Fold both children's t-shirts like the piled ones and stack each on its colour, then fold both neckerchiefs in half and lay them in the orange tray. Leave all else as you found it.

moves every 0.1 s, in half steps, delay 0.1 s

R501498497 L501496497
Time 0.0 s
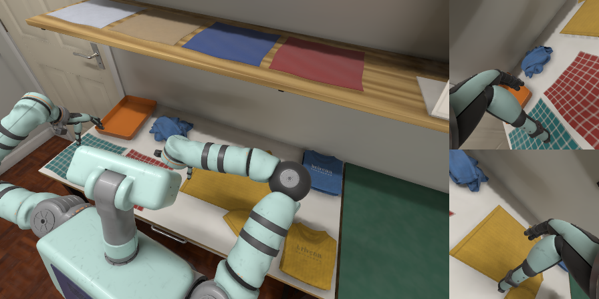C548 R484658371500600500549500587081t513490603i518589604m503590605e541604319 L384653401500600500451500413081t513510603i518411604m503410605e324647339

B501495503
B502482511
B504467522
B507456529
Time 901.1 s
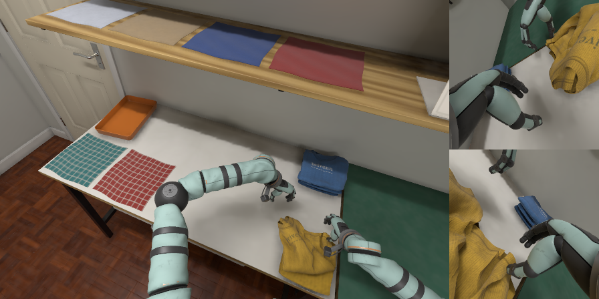C548 R601695331502598518513482597044t513511605i518567605m504567605e650669249 L561686357500600500400500491046t512490604i518432605m503432605e470641329

R501510497
hold
hold
R500504500
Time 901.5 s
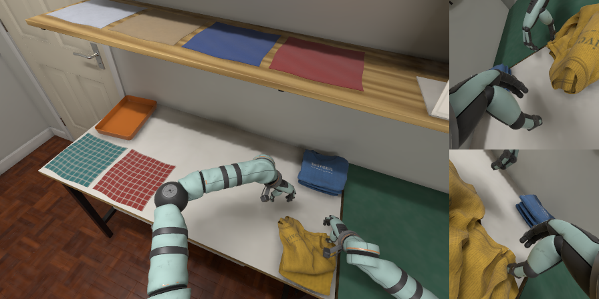C548 R601696331502598518513482597043t513512605i518567605m504567605e650670249 L561685357500600500400500491046t512490604i518432605m503432605e470641329

R500504500500500500500t499498500
hold
hold
R504504495t499498500
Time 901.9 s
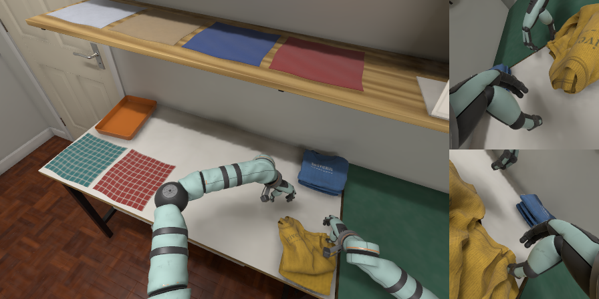C548 R601696331502598517513483598043t513512604i518567605m504567605e650670249 L561686357500600500400500491046t512490604i518432605m503432605e470641329

R509504492
R512504490
R511502488t497496500
R511502488t496495500
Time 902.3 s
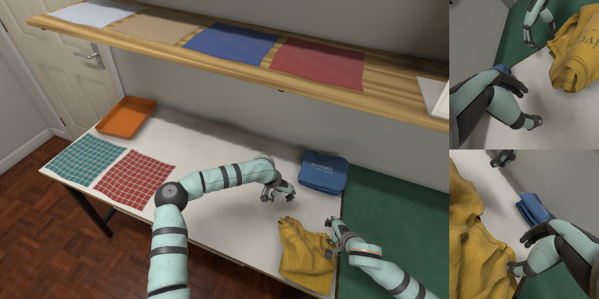C548 R603697330502598517513482598042t514513604i518567605m504567605e651669247 L561686357500600500400500491046t512490604i518432605m503432605e470641329

R512502490t497494500
R511500488t497495500
R511500488
R510500489
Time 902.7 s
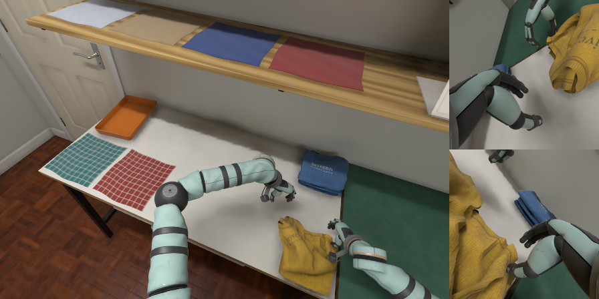C548 R605697328502598518513482598043t513512604i518567605m504567605e653669244 L561686357500600500400500491046t512490604i518432605m503432605e470641329

R510500489t497495500
hold
hold
Rt498496501
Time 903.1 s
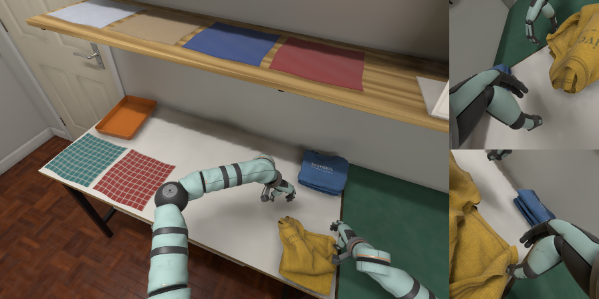C548 R606697327502598518513482598044t512511605i518567605m504567605e654669242 L561686357500600500400500491046t512490604i518432605m503432605e470641329

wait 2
R501494497
R501488497
R499484498
R497480499t501502499
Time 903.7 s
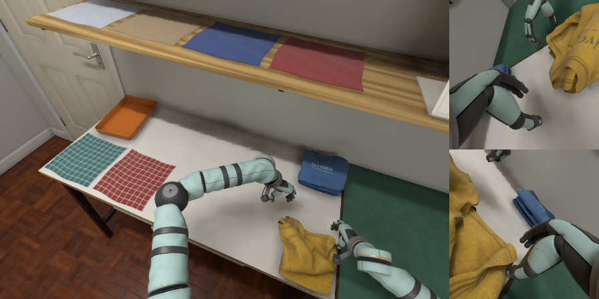C548 R606696327502598518513482598047t511508605i518567605m504567605e654668242 L561686357500600500400500491046t512490604i518432605m503432605e470641329

R497480499t502503499
R497482499500498500500
R499484503500486500500
R502486506500472500500t500501500
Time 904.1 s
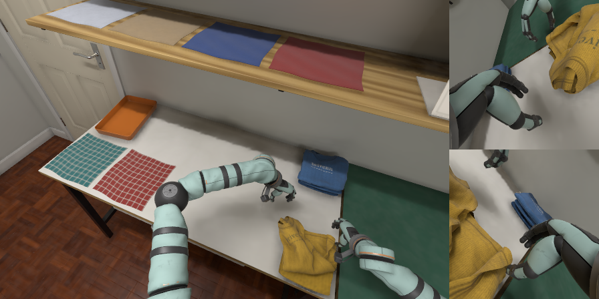C548 R606692327501598518508482598045t513510604i518567605m504567605e655666243 L561686357500600500400500491046t512490604i518432605m503432605e470641329

R503486508500466500500
R503486508500466500500
R503486508500466500500
R501486509500466500500
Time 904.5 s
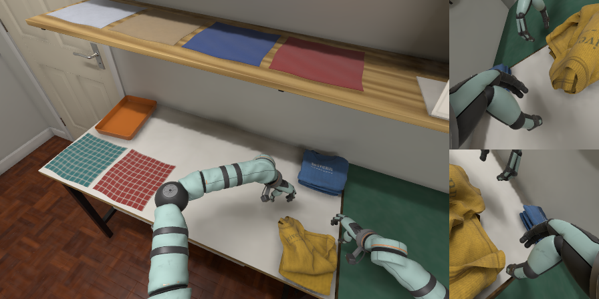C548 R607690329497598517486483597044t513511604i518567605m504567605e656664241 L561686357500600500400500491046t512490604i518432605m503432605e470641329

R501486509500466500500
R501486509502468499500
R501486509502468499500
R503486508500466500500
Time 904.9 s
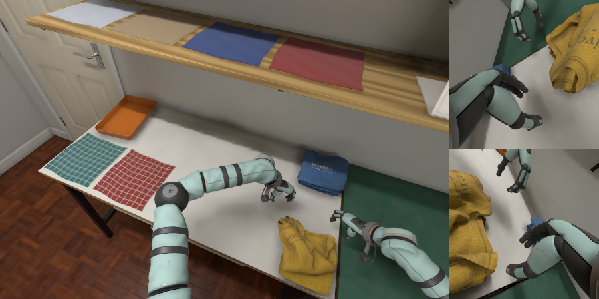C548 R607687331493598516461482591044t513511604i518567605m504567605e656663241 L561686357500600500400500491046t512490604i518432605m503432605e470641329

R501486509500466500500
R498488508500466500500
R496492505503468501500
R493496504504470502500
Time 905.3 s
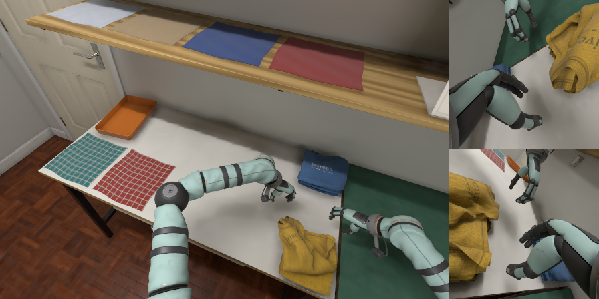C548 R607685334489598514439482577044t513511604i518567605m504567605e654663244 L561686357500600500400500491046t512490604i518432605m503432605e470641329

R491498504502472503500
R488500503502472503500
R491500504501472502500
R491500504503472501500
